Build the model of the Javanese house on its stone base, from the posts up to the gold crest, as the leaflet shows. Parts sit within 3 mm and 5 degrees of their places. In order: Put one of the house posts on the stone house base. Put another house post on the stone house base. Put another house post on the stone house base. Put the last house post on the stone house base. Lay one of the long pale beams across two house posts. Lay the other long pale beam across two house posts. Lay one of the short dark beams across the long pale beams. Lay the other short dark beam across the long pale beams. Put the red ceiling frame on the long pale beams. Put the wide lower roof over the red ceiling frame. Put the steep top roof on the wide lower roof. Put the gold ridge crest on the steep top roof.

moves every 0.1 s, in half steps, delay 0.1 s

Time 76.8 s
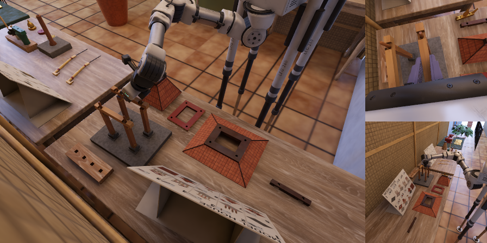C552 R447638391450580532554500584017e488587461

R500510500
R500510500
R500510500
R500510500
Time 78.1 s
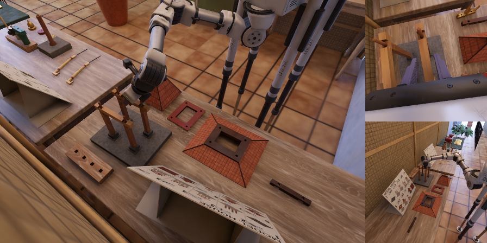C552 R447641391450580532554500584036e488589461

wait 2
R507490496
R514478492
R524460498500494500500
R530450509500486500500
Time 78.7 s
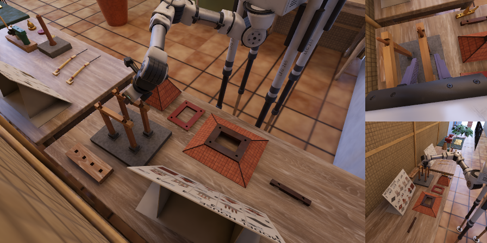C552 R449638390450580532554500584036e488588460

R520462537500476500500
R506482561499468498500
R500496573499464498500
R498500574500464500500
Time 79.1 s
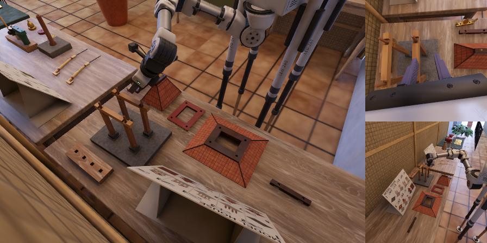C552 R452631399445580521536500593036e490582473

R498504574500464500500
R498508574499464498500
R497512573499466498500
R497514573500466500500
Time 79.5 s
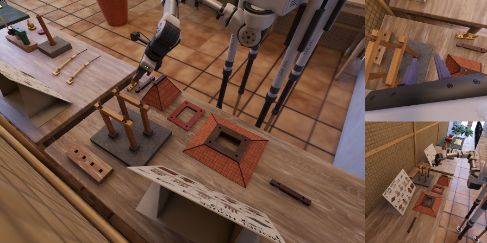C552 R452632415441580505509500600036e496583499

R498520574500464500500
R498524574500464500500
R500530573499464498500
R500536573501464497500
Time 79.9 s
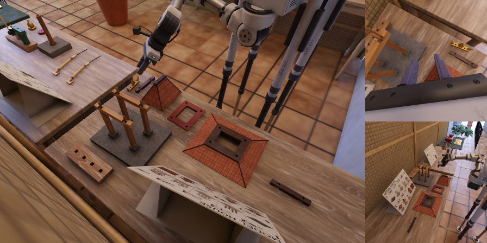C552 R452636430441580492486500599036e508590522

R500542573500464500500
R500548573500464500500
R501556572500464500500
R501556568500466500500e573564549
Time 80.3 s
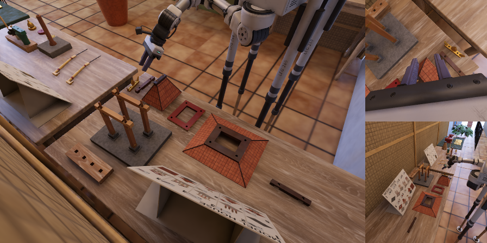C552 R452647448447581475456500590036e525602540

R501536543500478500500
Re509580504
Re490598490
R499502498e489592483
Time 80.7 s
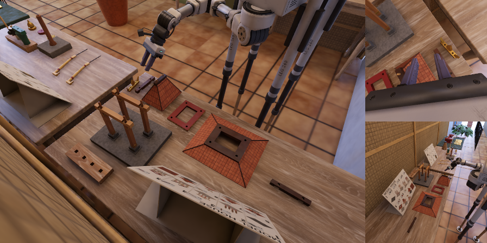C552 R452653456451581467445500583036e535616546

Re488578479
Re492580477
Re491578471
R499500498e489574467
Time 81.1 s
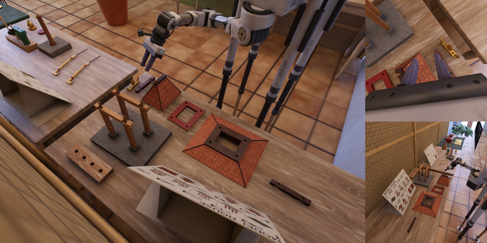C552 R452653456451581468445500584036e533635542

Re490570465
Re490568462
R498504505501498502500e497564463
R500528532501486502500e532558484
